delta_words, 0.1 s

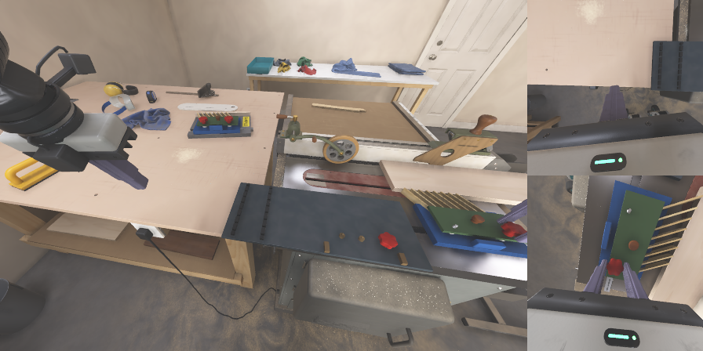R 626 398 222, 0 100 1, 6 -1 100, 38. L -260 265 256, 0 95 31, 100 0 0, 0. Base. Head 0 44. Camera 1379, 0 69 72, 100 0 0

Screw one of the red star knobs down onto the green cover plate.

R up 1 cw 29 close 10 L right 0 open 1 B500500500 E500500
